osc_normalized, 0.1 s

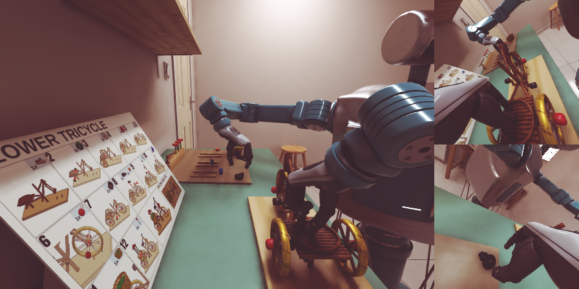R 374 -413 869, 0 0 -100, -19 98 0, 28, tips 15 17 125, 15 77 125, 6 43 74. L 591 -94 891, 0 -1 -100, 29 96 -1, 0, tips 16 -38 124, 16 -55 125, 6 -44 74. Base. Camera 923 10 1121, -69 -67 -25, -69 72 -1

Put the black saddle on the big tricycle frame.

[0.000, -0.004, -0.003, 0.008, -0.005, -0.008, 0.40, 0.000, 0.000, 0.000, 0.000, 0.000, 0.000, 0.000, 0.000, 0.000, 0.000, 0.000, 0.000, 0.000, 0.000, 0.000, 0.95, 0.000, 0.000, 0.000, 0.000, 0.000, 0.000, 0.000, 0.000, 0.000, 0.000, 0.000, 0.000]
